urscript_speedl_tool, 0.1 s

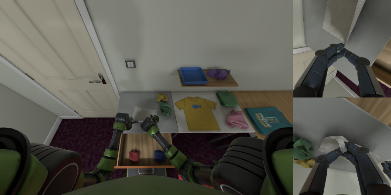R 43 852 333, -11 95 31, -87 6 -49, 0, tips 0 2 142, 12 2 146, -12 -3 144. L -144 851 336, 4 82 57, 17 55 -81, 0, tips 0 2 145, 12 -4 148, -12 -2 146. Base. Head 0 55. Camera 1738, 0 82 57, 100 0 0

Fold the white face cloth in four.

speedl(in_tool([-0.058, -0.027, -0.010, -0.08, 0.16, 0.30]), a=5) # right
rq_move(255) # right
set_thumb([0.000, 0.000, 0.000]) # right
set_index([0.000, 0.000, 0.000]) # right
set_middle([0.000, 0.000, 0.000]) # right
speedl(in_tool([0.027, -0.086, 0.018, -0.20, 0.04, 0.18]), a=5) # left
rq_move(255) # left
set_thumb([0.000, 0.000, 0.000]) # left
set_index([0.000, 0.000, 0.000]) # left
set_middle([0.000, 0.000, 0.000]) # left
set_base([0.000, 0.000, 0.00])
set_head([0.00, 0.00])
